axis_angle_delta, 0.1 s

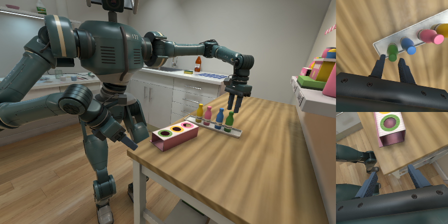R 376 -98 63, -1 62 -78, 100 3 1, 74. L 469 387 123, 1 0 -100, -95 32 -1, 32. Base. Camera 795 -276 351, -72 59 -37, 61 79 7

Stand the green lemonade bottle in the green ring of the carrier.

right position: 0.0 0.0 0.0
left position: 0.0 -0.2 -1.4; rotation: 0.06 -0.96 0.26 0.1; gripper: 3.2
